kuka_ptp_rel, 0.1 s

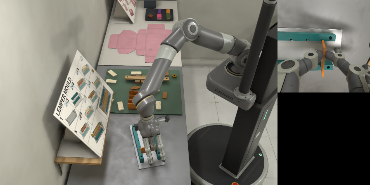R joints -54 56 44 79 -51 73 -66, 124 633 97, -15 -4 -99, -81 57 10, 0, tips 0 -12 176, 30 100 173, 0 11 178, -30 101 174. Torso joints 710. Base. Camera -471 1307 1269, 52 -52 -68, -72 -70 -2

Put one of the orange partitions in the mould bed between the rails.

PTP_REL {A1 0.19, A2 -0.34, A3 -0.23, A4 1.91, A5 -0.32, A6 -3.10, A7 2.14}
GRIP(0.3)
